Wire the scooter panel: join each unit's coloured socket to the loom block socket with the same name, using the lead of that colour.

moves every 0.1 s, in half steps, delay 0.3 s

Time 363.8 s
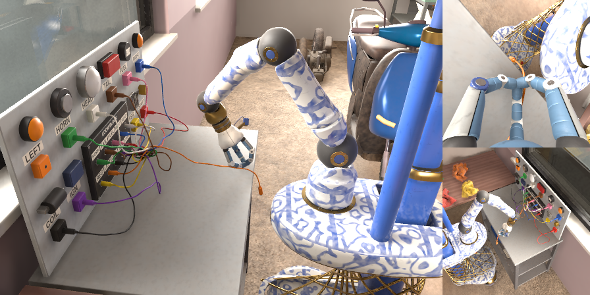C531 R524674522550585485517474405000t500494635i505504636m495505635e539566493

hold
Rt500515488m518488482
hold
hold
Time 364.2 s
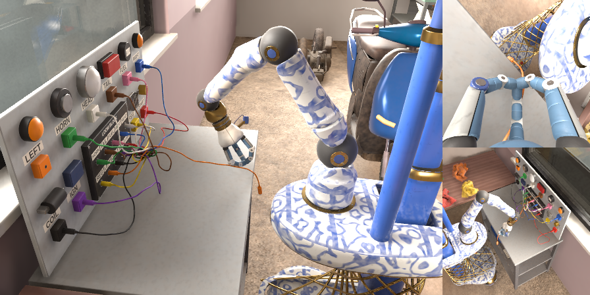C531 R524674522550585485516473405000t500494634i505503636m495505635e539566493

hold
hold
hold
hold
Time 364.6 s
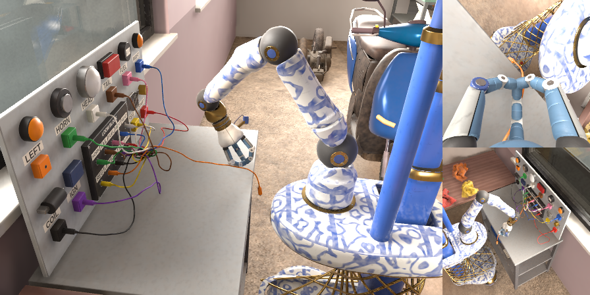C531 R524674522550585485516473405000t500494634i505503636m495505635e539566493

hold
hold
hold
hold
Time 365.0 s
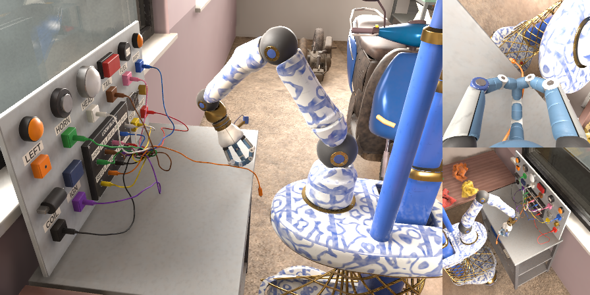C531 R524674522550585485516473405000t500494634i505503636m495505635e539566493

hold
hold
hold
hold
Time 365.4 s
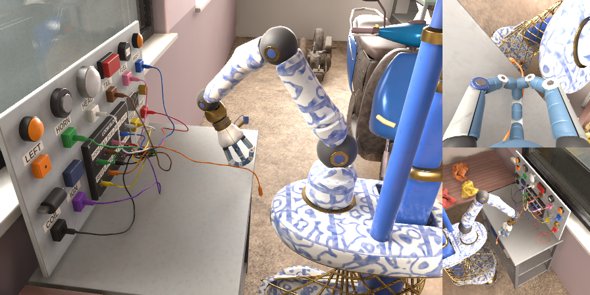C531 R524674522550585485516473405000t500494634i505503636m495505635e539566493

hold
hold
hold
hold
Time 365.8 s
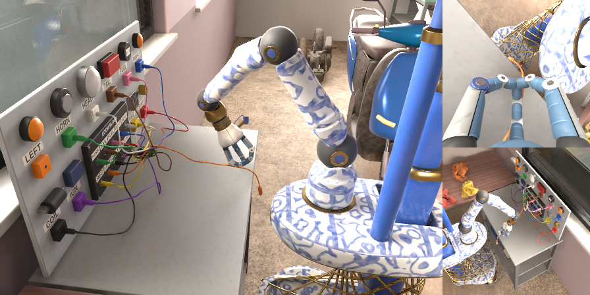C531 R524674522550585485516473405000t500494634i505503636m495505635e539566493

hold
R500498500
hold
hold
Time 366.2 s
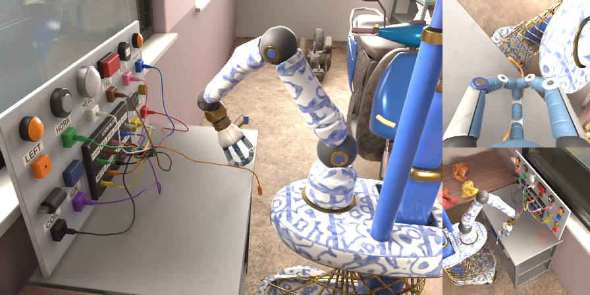C531 R524674522550585485516473405000t500494634i505503636m495505635e539566493

hold
hold
hold
hold
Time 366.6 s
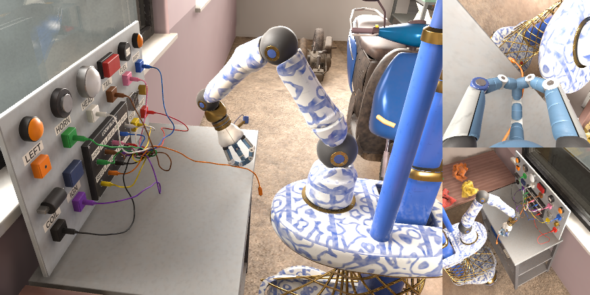C531 R524674522550585485516473405000t500494634i505503636m495505635e539566493

hold
hold
hold
hold
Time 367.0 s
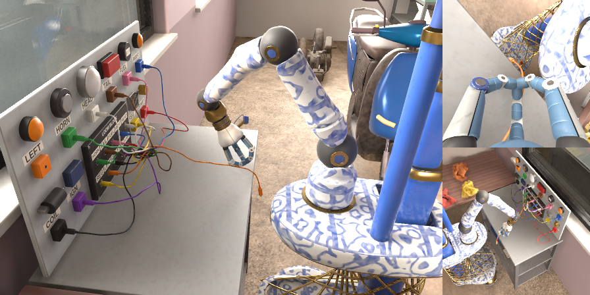C531 R524674522550585485516473405000t500494634i505503636m495505635e539566493

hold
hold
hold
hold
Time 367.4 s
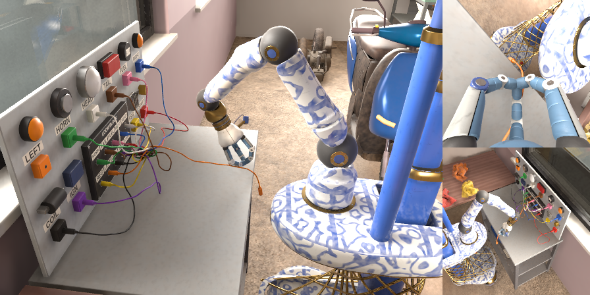C531 R524674522550585485516473405000t500494634i505503636m495505635e539566493

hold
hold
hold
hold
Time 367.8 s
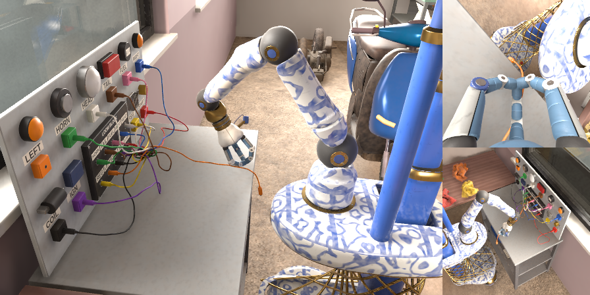C531 R524674522550585485516473405000t500494634i505503636m495505635e539566493

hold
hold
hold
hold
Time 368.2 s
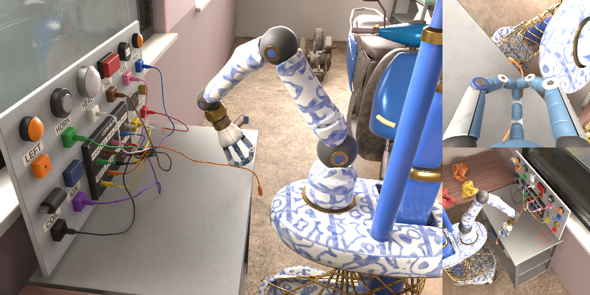C531 R524674522550585485516473405000t500494634i505503636m495505635e539566493

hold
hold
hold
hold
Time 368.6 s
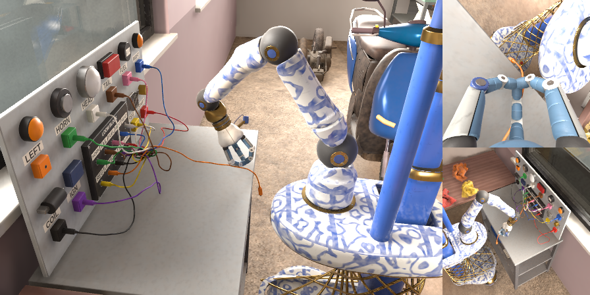C531 R524674522550585485516473405000t500494634i505503636m495505635e539566493

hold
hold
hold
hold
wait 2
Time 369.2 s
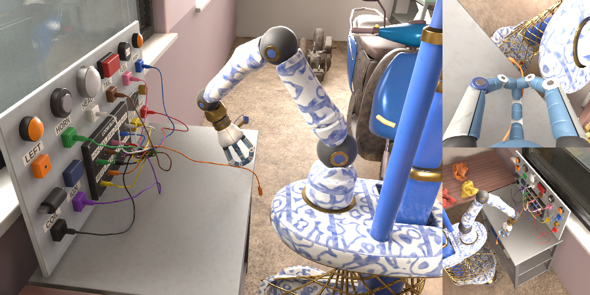C531 R524674522550585485516473405000t500494634i505503636m495505635e539566493

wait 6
R500496500t500512490i483490483m515490485
R500490500t500500495i495497491m503496492
R498482499t500488499i508505496m491503497
R495476496t500486500i512507498m488506499
R490470492500490500500t500488501m489506501
R483470488500476500500
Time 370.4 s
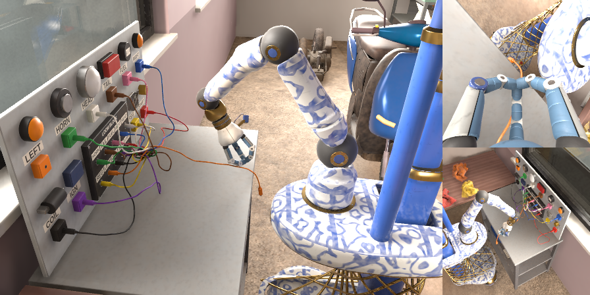C531 R524672522551585485516473405000t500493632i506503634m494504633e540566493

R477474486500468500500
R474480482500464500500
R476488483501468498500
R480494484501474498500
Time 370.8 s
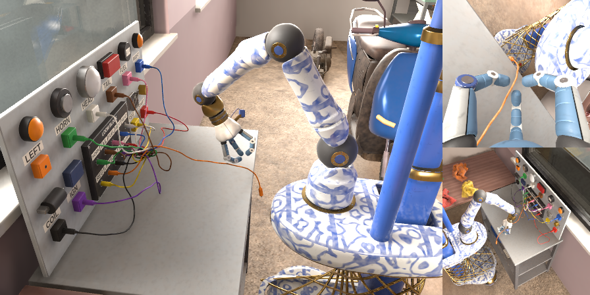C531 R521666520552585492530474408024t500479633i517510633m483510633e543563490

R486498491500486500500
R493498495500494500500
hold
R498500499
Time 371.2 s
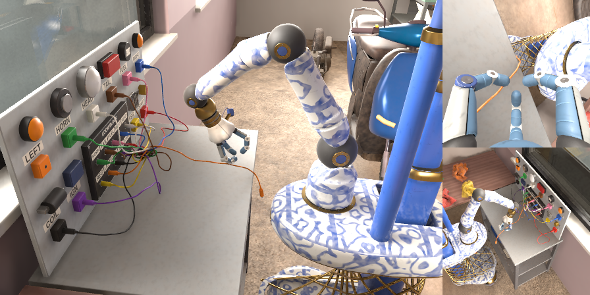C531 R516664517553585503546474415025t500479633i517510633m482510633e543563488

hold
hold
hold
hold
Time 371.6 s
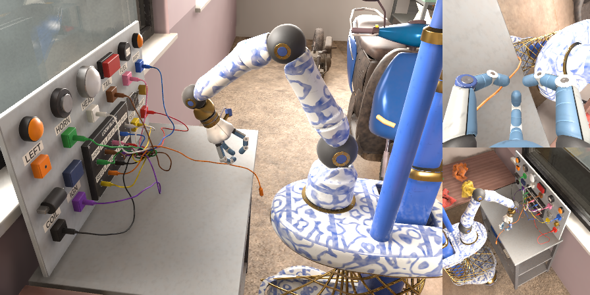C531 R516664517553585503547474416025t500479633i517510633m482510633e543563487

hold
hold
hold
hold
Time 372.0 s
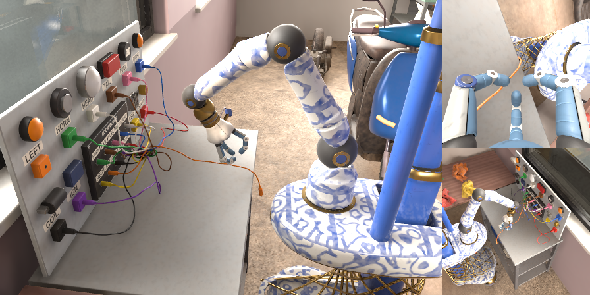C531 R516664517553585503547474416025t500479633i517510633m482510633e543563487

hold
hold
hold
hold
